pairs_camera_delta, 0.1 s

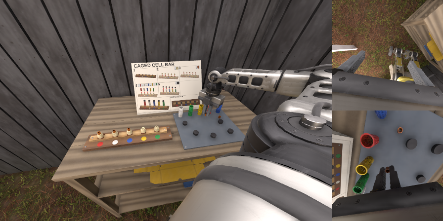R 219 13 603, 0 78 62, 67 46 -58, 11. L -446 155 -4, 0 78 62, 72 -43 54, 110. Base. Head -44 38. Camera 438, 0 -78 -62

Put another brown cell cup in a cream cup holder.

R: position x=-48 y=+2 z=-19 rotation rx=-0.1 ry=-0.1 rz=+0.0 grip=-2 | L: position x=+0 y=+0 z=+0 | base forward=+0 left=+0 turn_left=+0.0 | head pan=+0.1 tilt=+0.0
